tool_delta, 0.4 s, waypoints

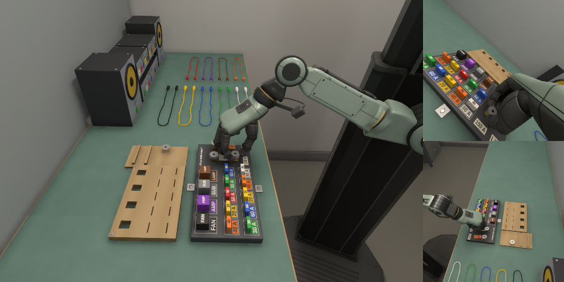R 78 471 523, 1 100 -1, -98 1 -18, 17, tips 19 37 148, 31 72 150, 8 74 149, -13 52 68. Base. Camera 525, 1 63 77, 100 -2 0

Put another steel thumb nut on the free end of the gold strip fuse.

R499500501499499556483t503513497i499494498m500495498r500499500 B500500500
